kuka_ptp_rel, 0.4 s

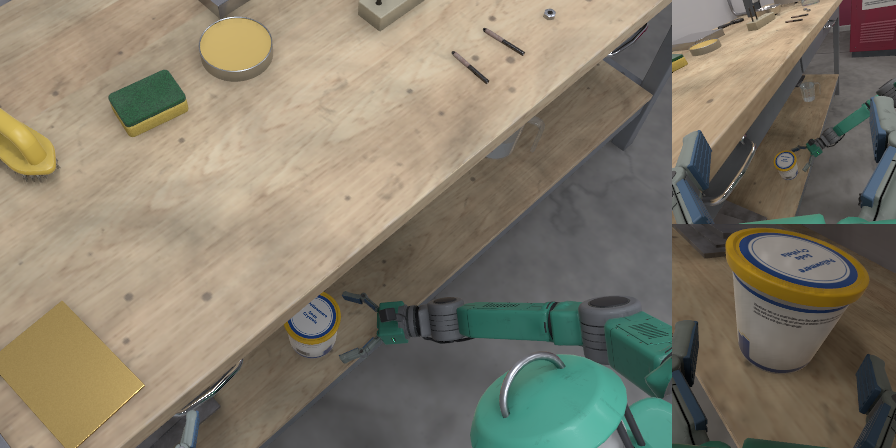R joints 27 28 119 56 2 -23 38, 581 -198 305, 69 65 -31, 69 -73 0, 116. L joints 139 77 63 142 122 15 -10, 367 157 948, 40 -90 -17, -91 -40 0, 116. Torso joints 22. Camera 140 257 1810, 36 -35 -86, -69 -72 1

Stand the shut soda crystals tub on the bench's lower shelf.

R: PTP_REL {A1 -7.26, A2 12.01, A3 3.37, A4 17.19, A5 2.68, A6 3.86, A7 -1.50}
R: GRIP(116.0)
L: PTP_REL {A1 -0.17, A2 0.03, A3 0.08, A4 -0.07, A5 0.19, A6 0.02, A7 -0.25}
